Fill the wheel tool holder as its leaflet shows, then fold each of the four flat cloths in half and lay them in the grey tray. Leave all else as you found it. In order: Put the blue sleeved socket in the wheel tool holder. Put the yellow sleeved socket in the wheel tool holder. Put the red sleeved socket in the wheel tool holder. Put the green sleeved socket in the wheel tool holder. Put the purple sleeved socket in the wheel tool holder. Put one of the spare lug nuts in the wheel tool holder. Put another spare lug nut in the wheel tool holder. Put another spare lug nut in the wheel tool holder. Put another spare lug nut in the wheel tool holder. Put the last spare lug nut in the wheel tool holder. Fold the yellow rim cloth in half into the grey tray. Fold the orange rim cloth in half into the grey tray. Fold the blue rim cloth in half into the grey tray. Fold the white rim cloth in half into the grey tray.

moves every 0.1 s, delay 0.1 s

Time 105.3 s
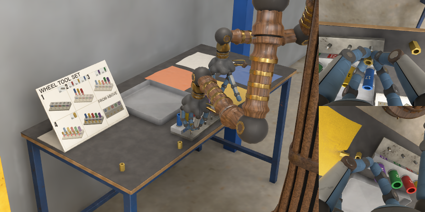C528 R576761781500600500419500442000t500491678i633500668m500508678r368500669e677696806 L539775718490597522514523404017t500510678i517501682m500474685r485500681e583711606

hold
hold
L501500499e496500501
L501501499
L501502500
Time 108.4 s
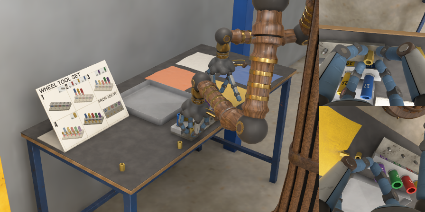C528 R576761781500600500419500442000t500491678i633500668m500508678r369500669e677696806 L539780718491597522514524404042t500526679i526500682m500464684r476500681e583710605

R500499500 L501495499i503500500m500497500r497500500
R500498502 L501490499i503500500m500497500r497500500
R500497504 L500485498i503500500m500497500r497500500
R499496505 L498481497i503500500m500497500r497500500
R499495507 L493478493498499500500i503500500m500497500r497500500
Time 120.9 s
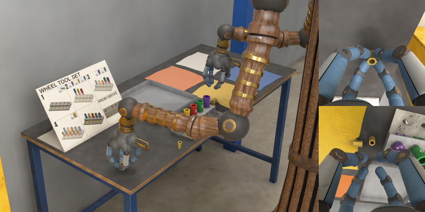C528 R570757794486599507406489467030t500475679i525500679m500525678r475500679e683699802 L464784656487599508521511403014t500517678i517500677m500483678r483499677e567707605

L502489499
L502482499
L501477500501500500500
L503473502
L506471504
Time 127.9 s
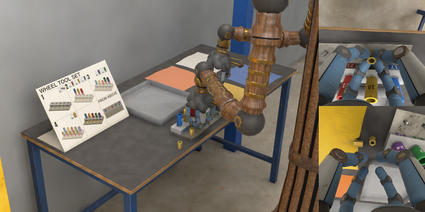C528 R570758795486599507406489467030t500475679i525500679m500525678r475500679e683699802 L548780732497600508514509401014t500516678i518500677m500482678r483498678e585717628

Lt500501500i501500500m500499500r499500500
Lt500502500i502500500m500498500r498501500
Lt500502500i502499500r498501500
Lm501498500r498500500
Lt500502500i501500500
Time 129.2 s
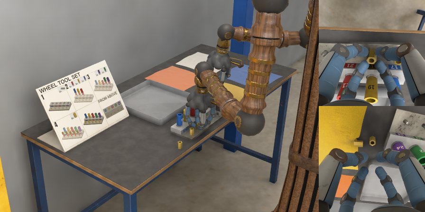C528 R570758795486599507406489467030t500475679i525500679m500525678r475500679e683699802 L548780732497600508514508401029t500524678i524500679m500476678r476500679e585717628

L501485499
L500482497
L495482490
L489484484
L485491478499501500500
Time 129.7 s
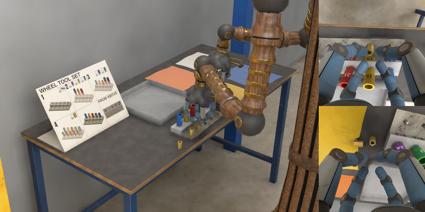C528 R570758795486599507406489467030t500475679i525500679m500525678r475500679e683699802 L546771729497600508514509401031t500526678i525500679m500475679r475500679e585717628

L483497475499503500500
L484499475499504500500e494496484
L483500475499503501500e493495484
L484500475499503501500
L483500474499503501500
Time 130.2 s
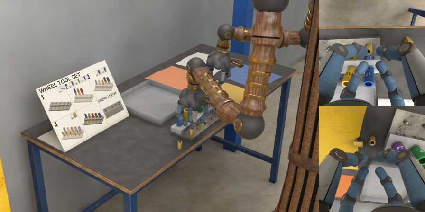C528 R570758794486599507406489467030t500475679i525500679m500525678r475500679e683699802 L538770718497600507509507401031t500526678i525500679m500475679r475500679e583715619

L484499475499503501500
L484499475499503501500
L483500475499503500500
L484501476499503500500e495495487
L487504480
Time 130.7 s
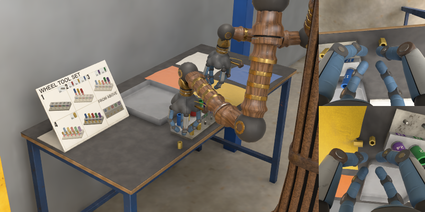C528 R570758794486599507406489467030t500475679i525500679m500525678r475500679e683699802 L528770703496600505502505400031t500526678i525500679m500475679r475500679e582712610

L492508486
L496509492
L499508497500501501500
L501505499
hold
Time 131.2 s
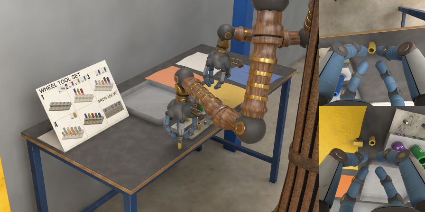C528 R570758794486599507406489467030t500475679i525500679m500525678r475500679e683699802 L524774697495600505500505400031t500526678i525500679m500475679r475500679e581710605

hold
hold
L500501500
L500503500
L501505500
L501506499
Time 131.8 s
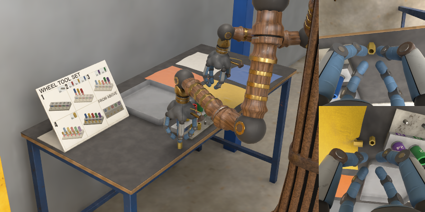C528 R570758794486599507406489467030t500475679i525500679m500525678r475500679e683699802 L524775698495600505501505400031t500526678i525500679m500475679r475500679e581710605

L501508499
L501510500500499500500
L501511500
L501510499
L501509499
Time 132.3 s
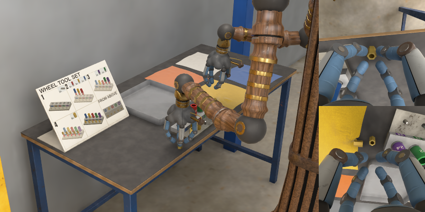C528 R570758794486599507406489467030t500475679i525500679m500525678r475500679e683699802 L524781698495600505501505400031t500526678i525500679m500475679r475500679e582711605

L501507500
L501505500
L500503499
L500501499
hold
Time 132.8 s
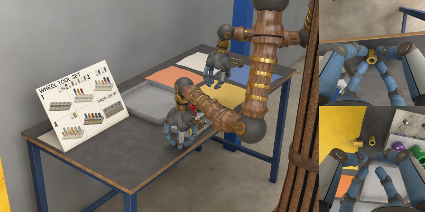C528 R570758794486599507406489467030t500475679i525500679m500525678r475500679e683699802 L524784698495600505501505400031t500526678i525500679m500475679r475500679e582711606

hold
Lt500495500i495500500m500505500r505500500
Lt500490500m500510500r510500500
Lt500496500i495500500m500504500r505500500
Lt500496500i495500500m500505500r506500500
Lt500502500i495500500m500501500
Lt500498499i497500498m500504498r504500498
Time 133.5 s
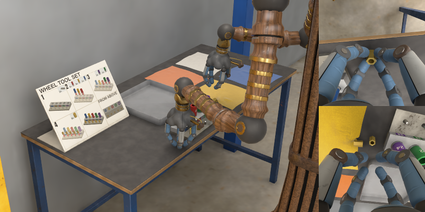C528 R570758794486599507406489467030t500475679i525500679m500525678r475500679e683699802 L524784698495600505501505400019t500519679i520500679m500481679r481500679e582711606

Lt500494497i493500495m501508495r508500495
Lt500491495i488500492m501513492r513500492
Lt500493497i490500494m501510495r510500494
Lt500494497i491500495m500508496r509500495
hold
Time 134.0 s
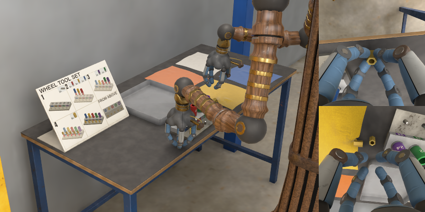C528 R570758794486599507406489467030t500475679i525500679m500525678r475500679e683699802 L524784698495600505501505400015t500518678i519500678m499483678r483500678e582711606

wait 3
L501495499
L501490499i492499496m501508496
L501484499
L501478500e497500501
L503473503e496501504
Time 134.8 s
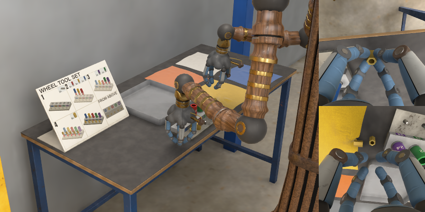C528 R570758794486599507406489467030t500475679i525500679m500525678r475500679e683699802 L524779698495600505502505400015t500518678i519500678m499483678r483500678e582710605

L506472507e498503508
L511480515500499500500t500493496i490499495m501510495r510501495
L516490522500498500500t500492496i489499494m501511494r511501494
L520496526500498500500t500491495i487499493m501513493r513501493
L521499527500498500500
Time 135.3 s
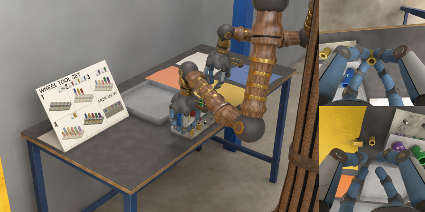C528 R570758794486599507406489467030t500475679i525500679m500525678r475500679e683699802 L529769705495600505503505400015t500517678i519500678m499483678r483500678e582712610

L520500526500497500500t500494497i492499496m501508496r508501496
L520500525
L520499526500498500500
L520499527500497500500i492498496e502505523
L520499526500497500500
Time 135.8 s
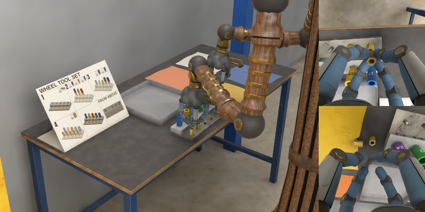C528 R570758794486599507406489467030t500475679i525500679m500525678r475500679e683699802 L540769721495600504508505400015t500518678i519500678m499483678r483500678e584716621

L520499526500498500500
L519499526501498500500
L519499525501498500500
L520500525500498500500
L519501525
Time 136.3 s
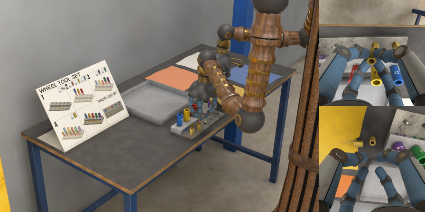C528 R570758795486599507406489467030t500475679i525500679m500525678r475500679e683699802 L551769736495600504513505401015t500518678i519500678m499483678r483500678e586718634

L515505520
L510509513
L505511505
L501510500
L500506498
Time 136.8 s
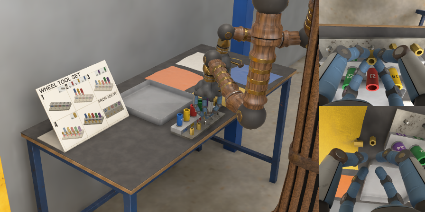C528 R570758795486599507406489468030t500475679i525500679m500525678r475500679e683699802 L556773744494600504513504401015t500518678i519500678m499483678r483500678e589718642

hold
hold
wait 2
L500501498500500501500
L500502498
L501503498500499502500
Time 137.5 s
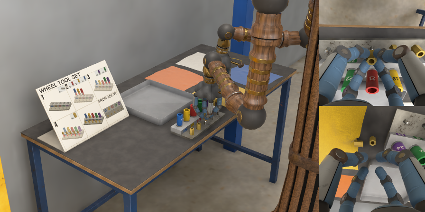C528 R570758795486599507406489468030t500475679i525500679m500525678r475500679e683699802 L556775744494600504513505401015t500518678i519500678m499483678r483500678e589718641

L501504498
L500505499500500501500
L500505499
L500504499t500493496i493498497
L500504499
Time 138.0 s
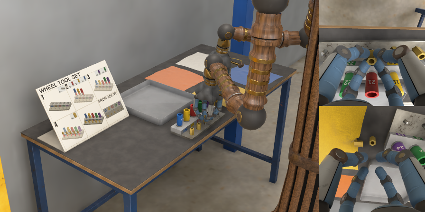C528 R570758795486599507406489467030t500475679i525500679m500525678r475500679e683699802 L556777744492600504514505401015t500518678i519500678m499483678r483500678e589718641

L500504499
L500504499
L500504499
L501502499
L501501499
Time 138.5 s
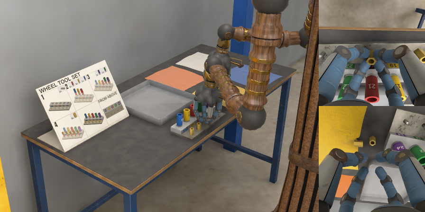C528 R570758795486599507406489467030t500475679i525500679m500525678r475500679e683699802 L556780744492600504514505401015t500517678i519499678m499482678r483500678e589718641

hold
hold
hold
Lt500497498i496499498m500505498r504500498
Lt500501500i499500500m500501500r501500500
Li501500500m500499500r499500500
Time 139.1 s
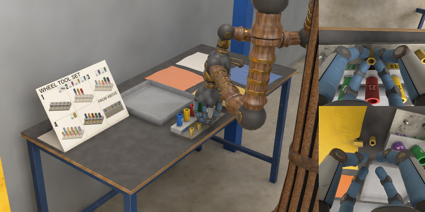C528 R570758795486599507406489467030t500475679i525500679m500525678r475500679e683699802 L556781744492600504514505401016t500517678i519499678m499482678r483500678e589718640

Lt500501500i502500500m500498500r498500500
Lt500502499i502500499m500498499r498500499
Lt500502500
Li501500500m500499500r498500500
Lt500501501m501498501r497500501
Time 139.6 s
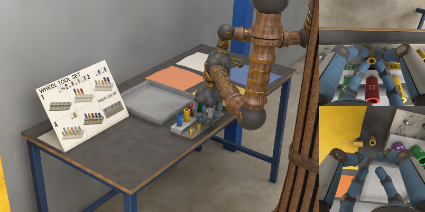C528 R570758795486599507406489467030t500475679i525500679m500525678r475500679e683699802 L556781744492600504514505401022t500521678i522500678m499479678r480500678e589718640

Lt500501501i501500501
hold
Lt500501500m500499500
Lt500501500r499500500
Lm500499500
L500497499t500505500i505500500m500494500r494500500
R500501499500501500500 L500493498t500505500
R500504499 L500487498
R500505498499500499500 L500482499
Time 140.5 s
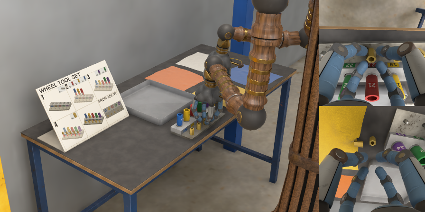C528 R570758795486599507406489468030t500475679i525500679m500525678r475500679e683699801 L556778744492600504514505401034t500527679i527500679m500473679r473500679e589718640

R500506498499500498500 L498477497
R500508498499501498500 L494474492
R500510498499501498500 L488477487
R500510498499501498500 L483483482e494499492
R500510499499501498500 L479488478
